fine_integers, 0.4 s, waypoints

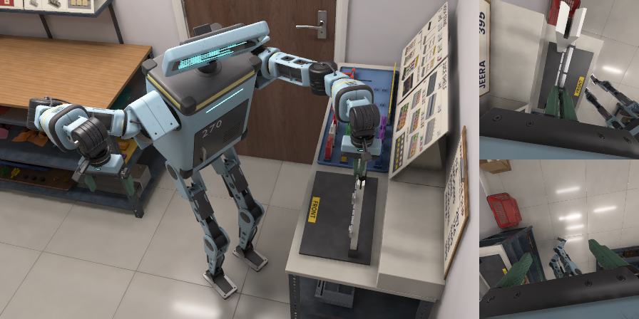R 220 -508 434, 0 -1 -100, -82 -57 1, 110. L 638 96 322, 4 -7 -100, -85 -53 0, 5. Base. Camera 1230 -805 1448, -57 43 -70, 68 73 -10
21990,-50798,43446,27779,-14483,13,11000,63778,9563,32172,27127,-14991,1004,530,0,0,0

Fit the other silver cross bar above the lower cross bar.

21960,-50760,43442,27784,-14359,32,11000,63632,9699,30772,27173,-14990,921,30,-4,-12,-2
